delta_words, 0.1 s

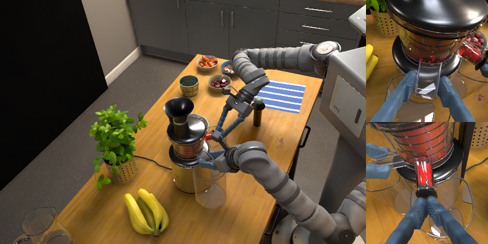R 46 938 920, -61 64 -47, -55 8 83, 0. L 0 921 793, -51 64 57, 75 1 66, 36. Camera 1119, -6 68 73, 100 9 0

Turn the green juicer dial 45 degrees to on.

R left 10 down 5 near 5 tipaway 0 L right 0 tipaway 0 close 10
